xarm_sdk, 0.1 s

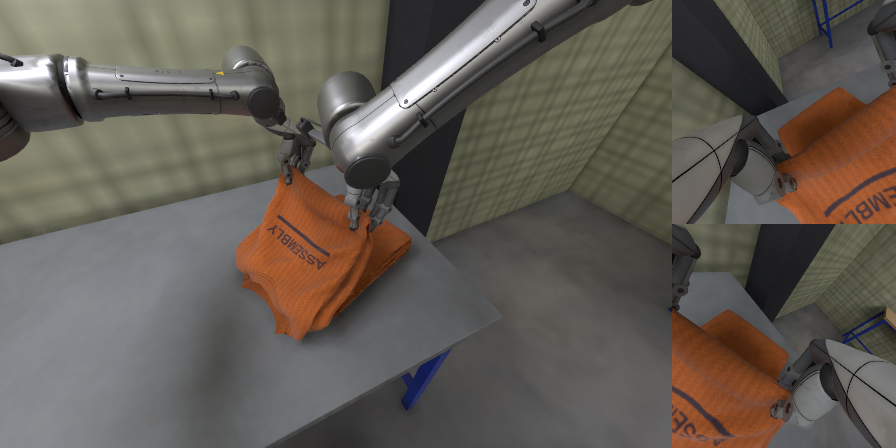R 536 -48 1012, -16 16 -97, 68 -70 -22, 6, tips 15 31 135, 26 54 136, 5 54 137, -11 49 130. L 686 97 1011, -16 16 -97, -68 70 22, 4, tips 16 -34 135, 25 -53 135, 7 -55 137, -11 -51 130. Base. Head 0 42. Camera 140 1 1363, 74 0 -67, 0 -100 0
right.set_servo_cartesian([536.5, -47.9, 1011.6, -167.1, 0.2, 44.2])
right.set_gripper_position(51)
right.move_thumb(15.3, 31.5, 135.1)
right.move_index(25.7, 54.1, 135.7)
right.move_middle(5.1, 53.7, 136.6)
right.move_ring(-10.8, 49.5, 130.3)
left.set_servo_cartesian([686.4, 97.4, 1011.2, 167.1, -0.2, -135.8])
left.set_gripper_position(31)
left.move_thumb(15.8, -34.2, 134.6)
left.move_index(25.1, -53.1, 135.4)
left.move_middle(6.6, -55.4, 137.3)
left.move_ring(-11.4, -51.2, 130.4)
base.move(0.0, 0.0, 0.0)
head.move(0.0, 42.1)

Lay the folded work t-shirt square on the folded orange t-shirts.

right.set_servo_cartesian([547.6, -60.2, 998.8, -166.0, -0.1, 43.7])
right.set_gripper_position(0)
right.move_thumb(20.3, 72.2, 117.9)
right.move_index(19.0, 32.0, 124.9)
right.move_middle(5.5, 40.7, 129.5)
right.move_ring(-10.7, 46.6, 128.8)
left.set_servo_cartesian([697.7, 85.1, 999.2, 166.0, 0.1, -136.3])
left.set_gripper_position(0)
left.move_thumb(20.5, -72.4, 118.4)
left.move_index(19.2, -32.7, 125.5)
left.move_middle(5.4, -41.1, 129.7)
left.move_ring(-11.2, -48.3, 128.9)
base.move(0.0, -0.1, 0.0)
